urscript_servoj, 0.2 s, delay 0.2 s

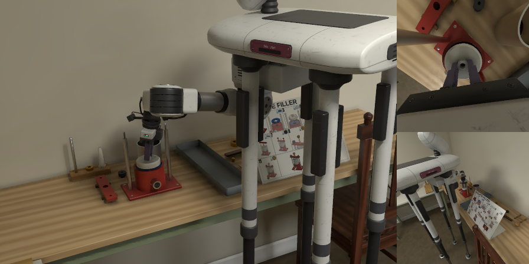R joints -93 106 100 131 94 70 -76, 587 206 138, 13 11 -98, 62 -79 -1, 23. Torso joints 670. Base. Camera -789 1124 894, 70 -60 -38, -66 -75 -5
servoj([-1.6285, 1.8535, 1.7440, 2.2800, 1.6425, 1.2174, -1.3313])
rq_move(202)
set_torso([0.670])
set_base([0.000, 0.000, 0.0000])

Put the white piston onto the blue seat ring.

servoj([-1.6238, 1.8429, 1.7634, 2.2791, 1.6637, 1.2093, -1.3336])
rq_move(227)
